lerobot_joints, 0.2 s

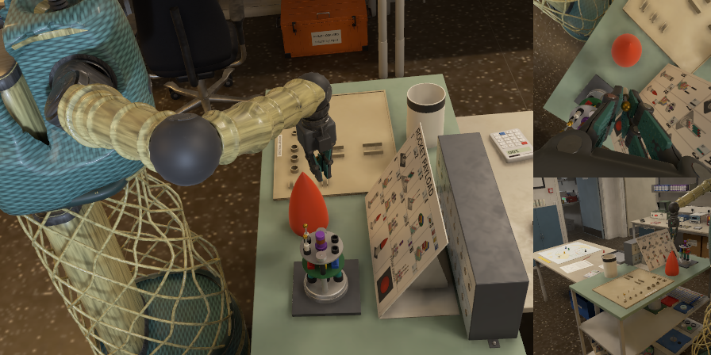R joints 128 58 41 126 -83 -66 -45, 583 -293 280, 0 0 -100, 97 23 0, 10. Torso joints 795. Base. Camera 419 -1478 1349, 2 74 -67, 98 -14 -13
{"j1.pos": 127.7, "j2.pos": 58.0, "j3.pos": 40.6, "j4.pos": 126.3, "j5.pos": -83.5, "j6.pos": -65.9, "j7.pos": -44.8, "grip.pos": 9, "t1.pos": 795.5, "forward.pos": 0.0, "left.pos": 0.0, "turn_left.pos": 0.0}

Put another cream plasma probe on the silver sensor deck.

{"j1.pos": 131.1, "j2.pos": 64.2, "j3.pos": 38.0, "j4.pos": 124.9, "j5.pos": -83.6, "j6.pos": -69.6, "j7.pos": -55.2, "grip.pos": 0, "t1.pos": 794.9, "forward.pos": 0.0, "left.pos": 0.3, "turn_left.pos": 0.0}
